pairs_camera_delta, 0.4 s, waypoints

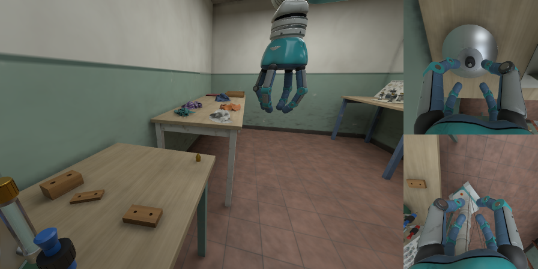R 163 -63 335, 0 94 35, 63 27 -73, 33, tips 0 -23 123, 23 0 123, 0 23 123, -23 0 123. L -702 305 -107, 1 93 36, 84 -20 50, 54, tips 0 34 123, 34 0 123, 0 -34 123, -34 0 123. Base. Camera 393, 0 -94 -35

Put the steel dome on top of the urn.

R: position x=+0 y=+0 z=+0 thumb thumb_x=+0 thumb_y=-1 thumb_z=+0 index index_x=-1 index_y=+0 index_z=-1 middle middle_x=+0 middle_y=+0 middle_z=+0 ring ring_x=+0 ring_y=+0 ring_z=+0 | L: position x=-2 y=+12 z=+1 rotation rx=-0.1 ry=-0.1 rz=+0.1 grip=+1 thumb thumb_x=+0 thumb_y=+0 thumb_z=+0 index index_x=+0 index_y=+0 index_z=+0 middle middle_x=+0 middle_y=+0 middle_z=+0 ring ring_x=+0 ring_y=+0 ring_z=+0 | base forward=+0 left=+0 turn_left=+0.0
